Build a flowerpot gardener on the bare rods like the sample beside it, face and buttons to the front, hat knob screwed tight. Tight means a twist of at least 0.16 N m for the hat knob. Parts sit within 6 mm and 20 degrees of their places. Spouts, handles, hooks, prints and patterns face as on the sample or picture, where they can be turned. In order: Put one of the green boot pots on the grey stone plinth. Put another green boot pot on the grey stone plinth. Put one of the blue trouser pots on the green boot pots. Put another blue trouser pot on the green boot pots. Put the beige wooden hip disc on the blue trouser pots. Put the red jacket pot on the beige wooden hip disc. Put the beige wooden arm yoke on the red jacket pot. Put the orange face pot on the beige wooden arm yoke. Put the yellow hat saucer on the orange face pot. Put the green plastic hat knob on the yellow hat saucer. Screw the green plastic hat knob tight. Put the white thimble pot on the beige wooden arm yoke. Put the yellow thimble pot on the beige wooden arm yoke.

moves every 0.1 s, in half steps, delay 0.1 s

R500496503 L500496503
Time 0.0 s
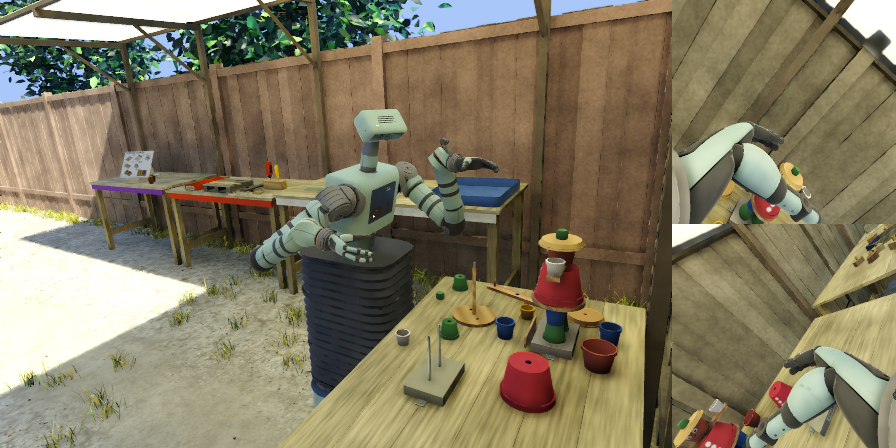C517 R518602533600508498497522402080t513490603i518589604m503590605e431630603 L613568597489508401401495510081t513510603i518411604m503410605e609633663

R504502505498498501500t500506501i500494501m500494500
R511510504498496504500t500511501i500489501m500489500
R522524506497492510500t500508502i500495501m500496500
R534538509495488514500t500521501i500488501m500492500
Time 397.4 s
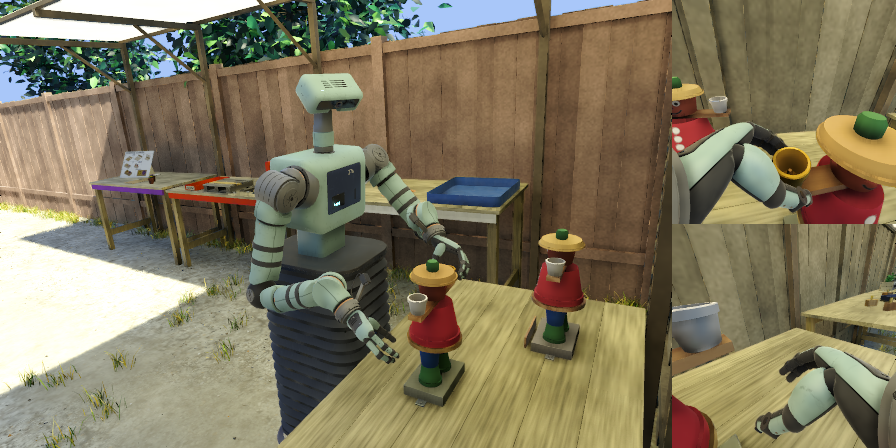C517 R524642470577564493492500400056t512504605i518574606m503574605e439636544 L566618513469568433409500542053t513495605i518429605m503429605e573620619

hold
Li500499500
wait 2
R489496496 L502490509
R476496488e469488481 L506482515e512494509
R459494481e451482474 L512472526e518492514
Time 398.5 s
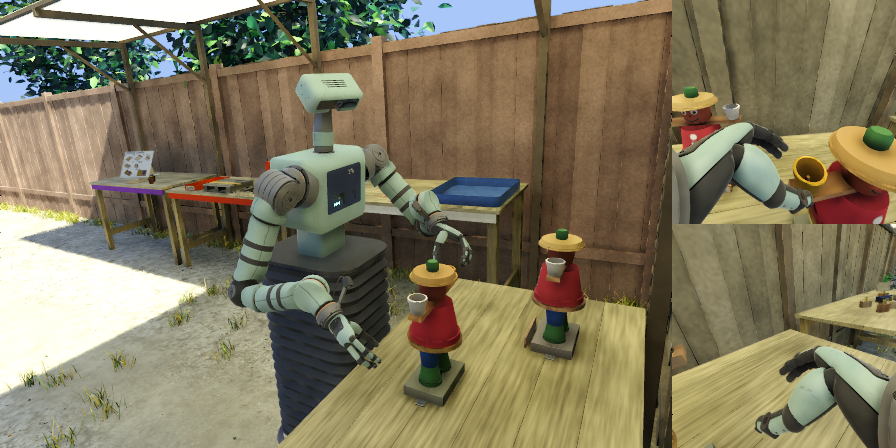C517 R511640464577564494492500400056t512504605i518574606m503574605e426630539 L570611521469567433409500542056t513495605i518427605m503427605e578618624

R434472484 L538468569
R452480488 L535474564
R470488493 L528478551
R486492498 L520484537
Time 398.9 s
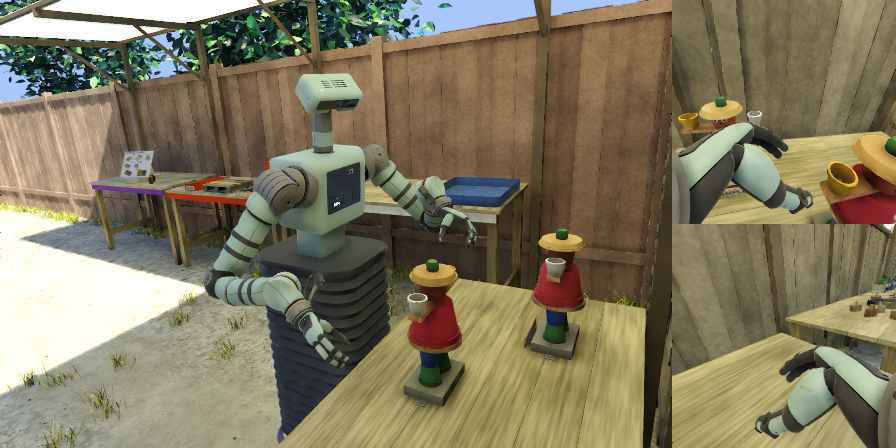C517 R496635459577564494492500400056t512504605i518574606m503574605e412621536 L578604535469567433409501542056t513495605i518427605m503427605e583617635

L512490523
L504494512
hold
hold
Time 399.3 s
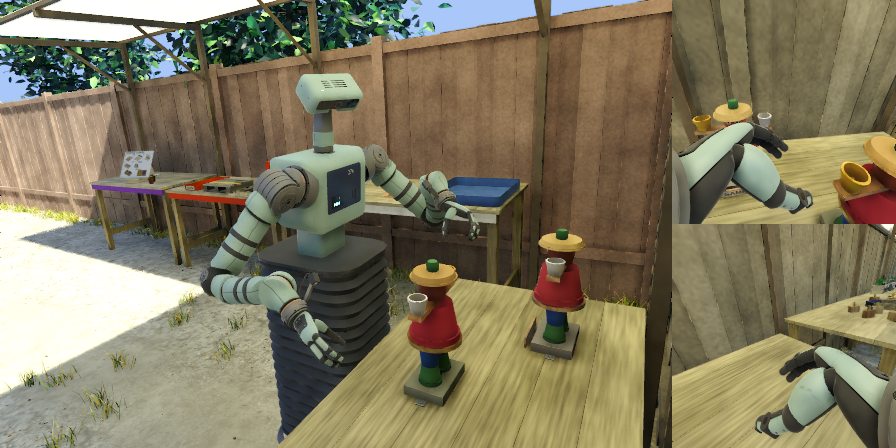C517 R495635459577564493492500400056t512504605i518574606m503574605e411620536 L581602540469567433409500542056t513495605i518427605m503427605e584615640

hold
hold
hold
hold
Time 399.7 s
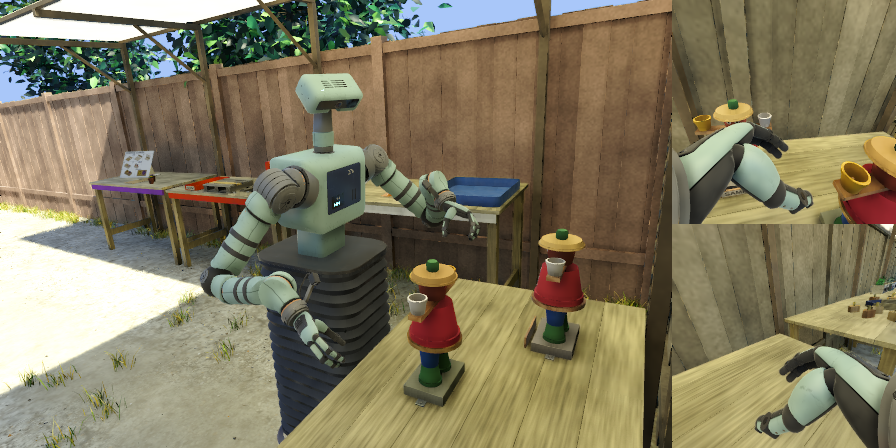C517 R495635459577564493492500400056t512504605i518574606m503574605e411620536 L581602540469568433409500542056t513495605i518427605m503427605e584615640

hold
hold
hold
hold
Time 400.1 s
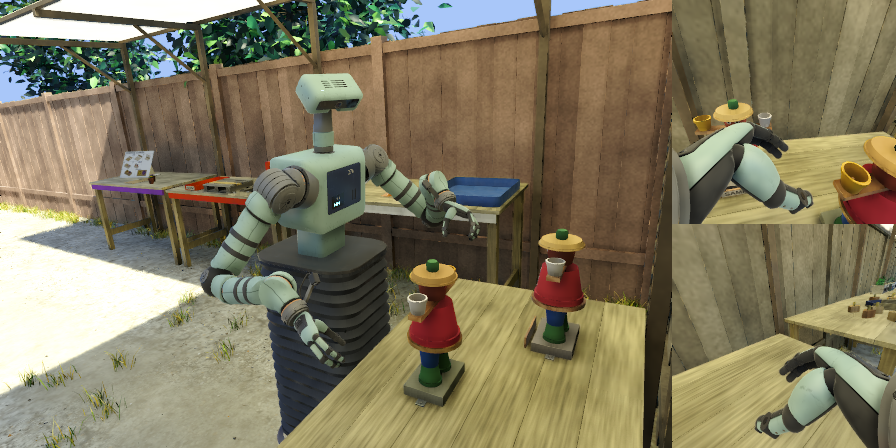C517 R495635459577564493492500400056t512504605i518574606m503574605e411620536 L581602540469568433409500542056t513495605i518427605m503427605e584615640

done
